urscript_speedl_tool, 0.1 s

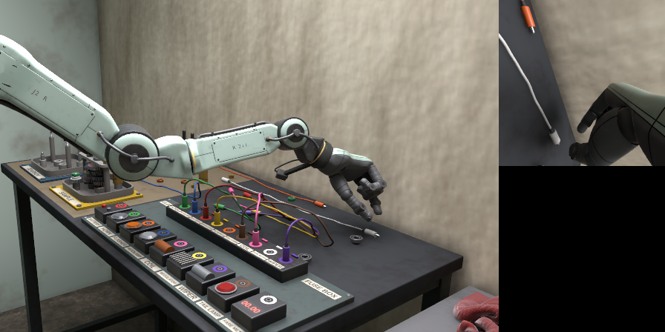R 287 415 1130, 51 75 -42, 70 -9 71, 9, tips 19 36 149, 21 77 150, 8 53 90, -13 48 79. Base. Camera 476, 1 27 96, 100 -2 0

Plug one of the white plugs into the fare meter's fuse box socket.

speedl(in_tool([0.052, -0.009, 0.046, 0.06, -0.67, 0.08]), a=5)
rq_move(234)
set_thumb([0.000, 0.000, 0.000])
set_index([0.000, 0.000, 0.000])
set_middle([0.000, 0.000, 0.000])
set_ring([0.000, 0.000, 0.000])
set_base([0.000, 0.000, 0.00])
